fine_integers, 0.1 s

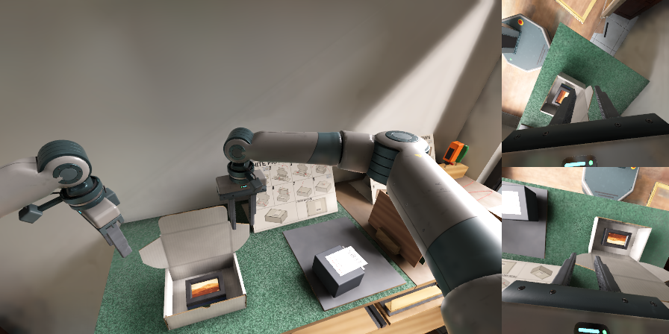R 623 -145 252, 0 0 -100, -2 100 0, 45. L 602 181 289, 10 -5 -99, 78 62 5, 47. Base. Camera 142 -26 762, 81 -24 -53, -29 -96 0
62302,-14535,25202,341,-31367,45,4490,60199,18107,28857,13274,27263,-3,4686,0,0,0

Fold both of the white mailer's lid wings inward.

64574,-14912,26005,5106,-30983,70,4490,61394,16931,27999,16036,26195,-1,4686,0,-1,-4
